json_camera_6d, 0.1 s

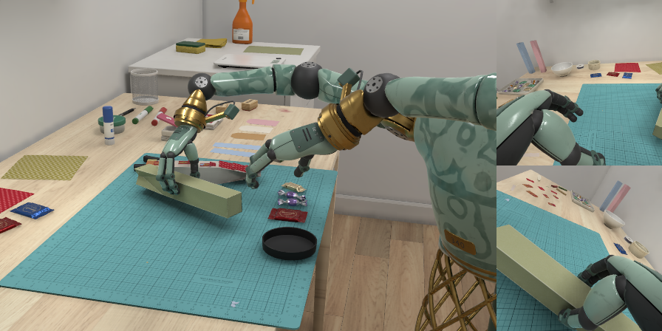R -124 39 1200, 15 97 18, -70 24 -68, 34, tips 13 15 104, 18 61 105, 3 62 105. L 41 12 904, -22 57 79, 93 -12 34, 59, tips 12 -4 104, 18 -75 106, 3 -75 105. Camera 517, 2 -93 -36
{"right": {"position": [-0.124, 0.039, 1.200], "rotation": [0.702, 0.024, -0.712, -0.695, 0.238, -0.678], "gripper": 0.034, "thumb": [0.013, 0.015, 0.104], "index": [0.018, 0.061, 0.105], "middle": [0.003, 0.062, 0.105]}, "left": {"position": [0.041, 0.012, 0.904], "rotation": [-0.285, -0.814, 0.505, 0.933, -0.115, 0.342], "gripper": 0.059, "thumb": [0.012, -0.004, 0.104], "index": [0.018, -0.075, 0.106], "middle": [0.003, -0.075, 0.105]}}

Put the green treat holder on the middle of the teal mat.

{"right": {"position": [-0.125, 0.058, 1.207], "rotation": [0.701, 0.027, -0.713, -0.697, 0.239, -0.676], "gripper": 0.020, "thumb": [0.013, 0.021, 0.104], "index": [0.018, 0.057, 0.105], "middle": [0.003, 0.059, 0.105]}, "left": {"position": [0.040, 0.012, 0.904], "rotation": [-0.286, -0.815, 0.505, 0.933, -0.116, 0.341], "gripper": 0.059, "thumb": [0.012, -0.003, 0.105], "index": [0.018, -0.075, 0.106], "middle": [0.003, -0.075, 0.105]}}
